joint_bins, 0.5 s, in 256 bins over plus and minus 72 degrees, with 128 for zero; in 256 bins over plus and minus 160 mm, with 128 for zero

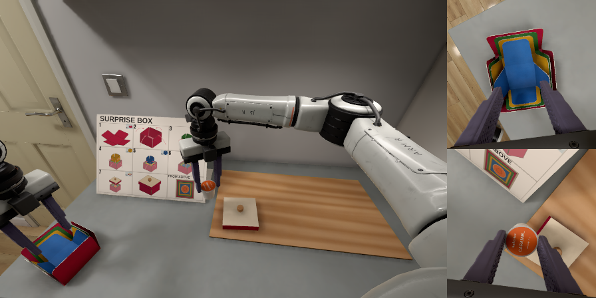R joints 93 37 -92 84 -88 90 -127, 529 -207 139, 0 0 -100, -11 -99 0, 50. L joints 87 27 -88 64 87 -90 74, 588 203 111, 0 0 -100, 61 -79 0, 59. Torso joints 363. Base. Camera 147 -44 550, 72 -41 -56, -50 -87 0

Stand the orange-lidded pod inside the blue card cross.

127 91 129 97 128 129 108 97 129 128 129 128 128 127 128 117 129 128 128 128
